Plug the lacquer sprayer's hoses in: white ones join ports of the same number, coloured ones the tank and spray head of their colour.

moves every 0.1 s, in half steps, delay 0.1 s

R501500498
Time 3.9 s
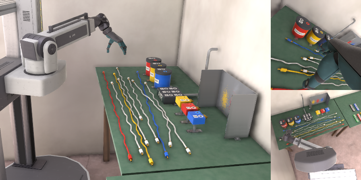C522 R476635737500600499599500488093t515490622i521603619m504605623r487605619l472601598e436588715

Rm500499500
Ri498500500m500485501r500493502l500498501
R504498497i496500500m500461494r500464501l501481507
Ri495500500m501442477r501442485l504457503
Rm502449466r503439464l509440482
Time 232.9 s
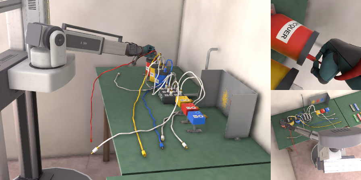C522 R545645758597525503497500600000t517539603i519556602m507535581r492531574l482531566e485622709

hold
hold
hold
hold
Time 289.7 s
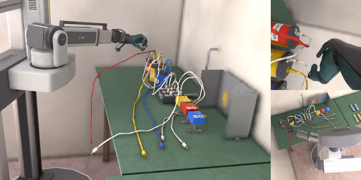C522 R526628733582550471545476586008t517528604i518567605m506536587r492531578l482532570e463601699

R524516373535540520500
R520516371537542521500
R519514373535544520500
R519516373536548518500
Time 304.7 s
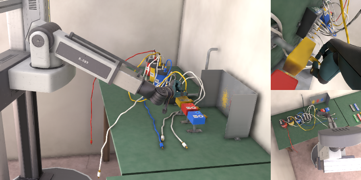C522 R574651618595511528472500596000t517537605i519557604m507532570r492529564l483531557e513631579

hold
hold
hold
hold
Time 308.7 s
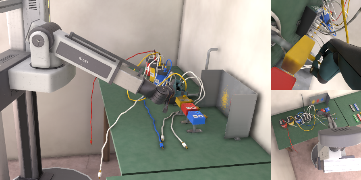C522 R575649618595511528472500596000t519538604i520555602m507532569r492528562l483531555e513630579

Ri500497500m500501503l501500504
Rm500501504r500501502l501500504
Rt499503499m500501504r500501502l501500504
Rt499504498i500497499m500501505r500501503l500500505
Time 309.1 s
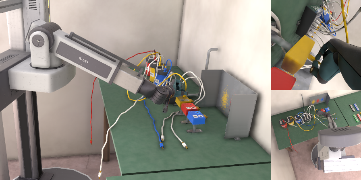C522 R575649618595511528472500596000t519538604i520555602m507533573r492529566l483531558e513630579

Rm499501506r499501504l500501506
Rm499501506r499500504l500501505
R505502498m499501505r499500503l500501505
R508506497r500500502
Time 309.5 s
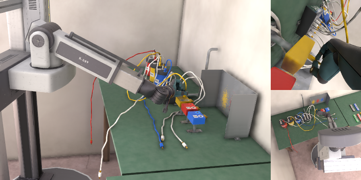C522 R575650618595511528472500596000t519538604i520555602m506534579r491530572l482531564e513630579

R508508497
R509510496m500500501
R511512496
R511514496
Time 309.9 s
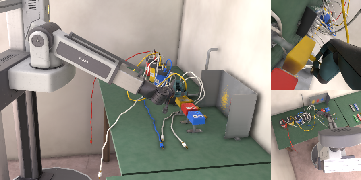C522 R575650618595511528472500596000t517538604i519556602m506534581r492530573l482531565e514631579

hold
R511514496
hold
hold
R509516496
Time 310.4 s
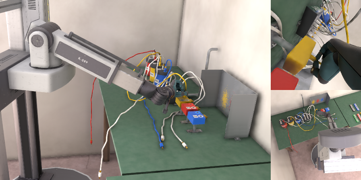C522 R575650618595511528472500596000t517539603i519556602m506534581r492530573l482531566e514631579

R507518495
R509520496
R511518496
R510518494
R508518493
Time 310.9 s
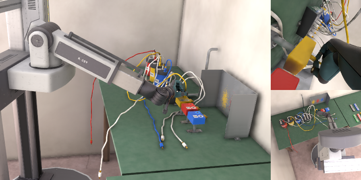C522 R575650617595511528472499596000t517540603i519557603m506534581r492530573l482531566e514631579

R507518495
R506518496498500499500
R507516499
R509516500
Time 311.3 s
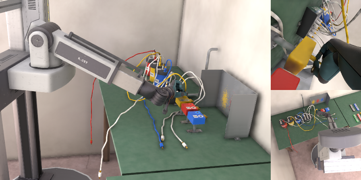C522 R575651617595511528471499596000t517540603i519557603m506534581r492530573l482531566e514631579

hold
R509516496
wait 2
R504510497t501501500i501497499
R501504498500500500500t500501500i500501500l500500499
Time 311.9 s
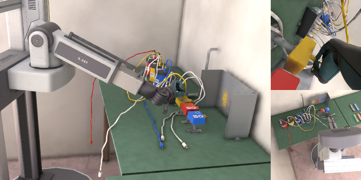C522 R575651617595511528472499596000t517540603i519557603m506534581r492530573l482531566e514631579

R503502499t500499500l500500499
R499500497l500500501
R478486491t500498500i500501501l500500501
R458466486t500498500i500501501
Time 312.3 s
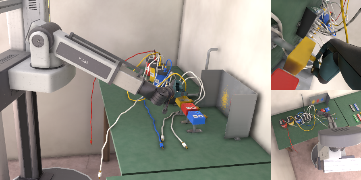C522 R573649617595511529471499596000t517539603i519558603m506534581r492530573l482531565e511630578

R462436487t500494501i499505501m500501502r500500502l500500502
R475412492t501491501i499508501m500501503r500501503l500501502
R486402493i499507501m500501503l500501502
R489402495t501495501i499504501m500501503r500501503l501501504
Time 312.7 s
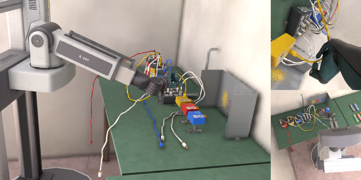C522 R566632615595511528471499596004t517531604i518565604m506535584r492531576l482532567e504615577

R487404494496500494500t500498500m500501503
R486410493493498487500l500501502
R487424494491498487500l500500501
R491442495492498489500l500500501
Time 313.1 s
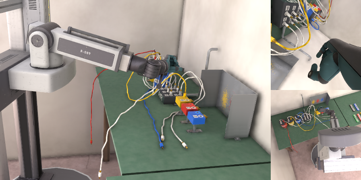C522 R563611614596506529471507595007t517529604i518567605m506536587r492531578l482532570e500599576

R495468497496500494500
R499490497500500496500
hold
hold
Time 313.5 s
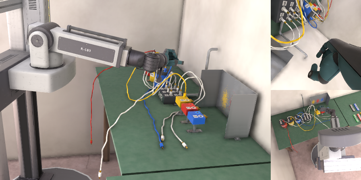C522 R562608614596504529471509595007t517529604i518567605m506536587r492531578l482532570e498596576

hold
hold
B497500500
B490499500
B479498500
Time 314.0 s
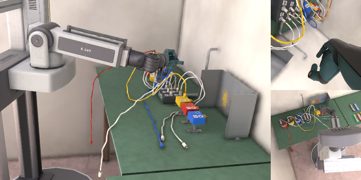C522 R561609614596504529471509595007t517529604i518567605m506536587r492531578l482532570e497596576

B467498500
B457498500
B449497500
B442496499
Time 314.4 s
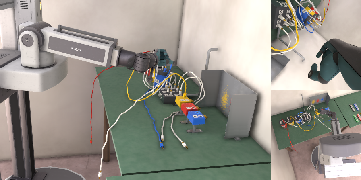C522 R543609615596504529471509595007t517529604i518567605m506536587r492531578l482532570e479596578

B438495499
B435495500
B434495500
B436496500
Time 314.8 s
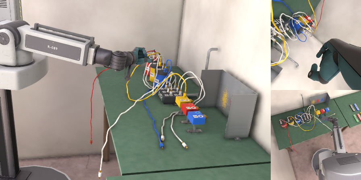C522 R519608616596504529471509595007t517529604i518567605m506536587r492531578l482532570e451596579

B440496500
B446496500
B454497500
B462498500
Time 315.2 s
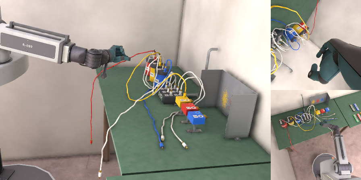C522 R493608618596504529471509595007t517529604i518567605m506536587r492531578l482532570e428596581

B473498500
B484499500
hold
hold
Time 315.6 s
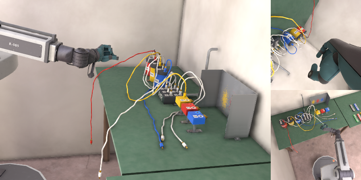C522 R483608618596504529471509595007t517529604i518567605m506536587r492531578l482532570e420596581

hold
hold
hold
hold
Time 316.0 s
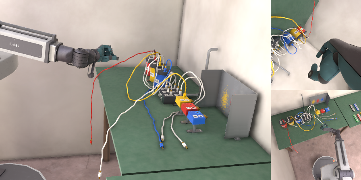C522 R484608618596504529471509595007t517529604i518567605m506536587r492531578l482532570e420596581

hold
R505520473499502502500
R506540449497504505500
R494556428496506507500
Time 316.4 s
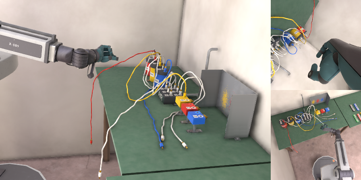C522 R484613613596506528472509596007t517529604i518567605m506536587r492531578l482532570e420599578

R479566418495506509500
R468570412493506510500
R462570411493504510500
R457570411495504509500
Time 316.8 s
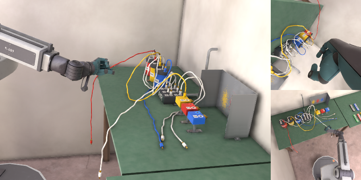C522 R479625597596511524475511596007t517529604i518567605m506536587r492531578l482532570e414607564

R455570412495504509500
R449568414495504511500
R445566418495502511500
R440566418497502510500
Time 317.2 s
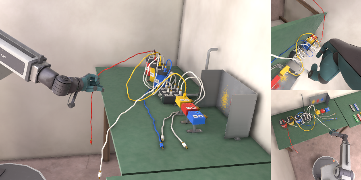C522 R468640579596518521476513596007t517529604i518567605m506536587r492531578l482532570e405616551

R438566419498504508500
R443568418500504509500
R452566418502504510500
R460562424502506510500
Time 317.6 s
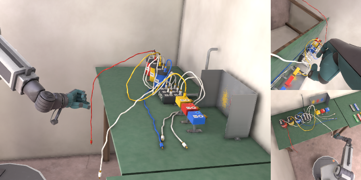C522 R455655561595523519478511597007t517529604i518567605m506536587r492531578l482532570e396627537

R467556432501506507500
R474544444502506505500
R482532460502506505500
R490520479
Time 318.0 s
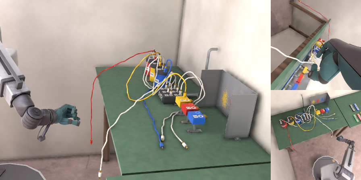C522 R447665548595526516481509598007t517529604i518567605m506536587r492531578l482532570e391634528

R499508493
hold
hold
hold
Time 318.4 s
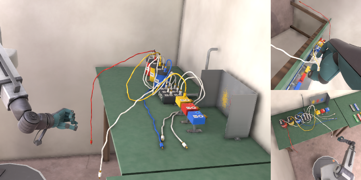C522 R447667546595527515482508598007t517529604i518567605m506536587r492531578l482532570e390635527

R503504499
R501514498e500514500
R500524500e500524500
R502532501e499532502
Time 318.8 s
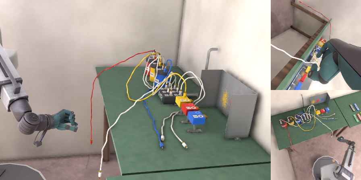C522 R447670546595528515482508598007t517529604i518567605m506536587r492531578l482532570e390638527

R503538499e501538498
R503548499e501546498
R502556501e501554498
R502552501e500550500
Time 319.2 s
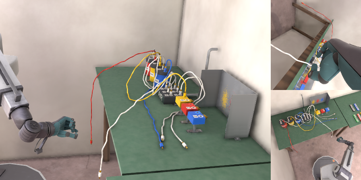C522 R447680546595527515482508598007t517529604i518567605m506536587r492531578l482532570e390648527

R501546498e501544498
R501540498e500540500
R502542501e500540500
R502536501e500536500
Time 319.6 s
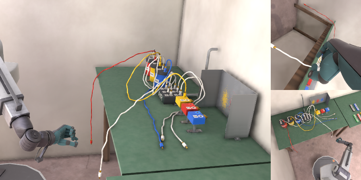C522 R447690546595527515482508598007t517529604i518567605m506536587r492531578l482532570e390658527

R503540499e500540500
R501544498e501542498
R500540500e500540500
R500540500e500540500
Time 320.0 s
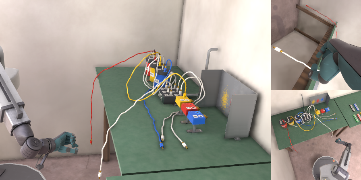C522 R447699546595528515482508598007t517529604i518567605m506536587r492531578l482532570e390666527

R503544499e500544500
R503538499e501538498
R502540501e500540500
R502544501e500544500
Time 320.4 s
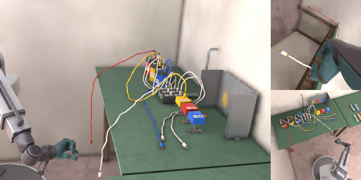C522 R447708546595528515482508598007t517529604i518567605m506536587r492531578l482532570e390675527

R503546499e499546497
R501546498e500546500
R500544500e500544500
R500542500e500542500
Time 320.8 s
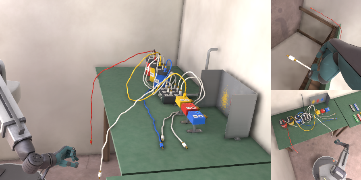C522 R447717546595527515482508598007t517529604i518567605m506536587r492531578l482532570e390685527

R502546501e500544500
R503540499e501540498
R503536499e499536497
R500530500e500530500
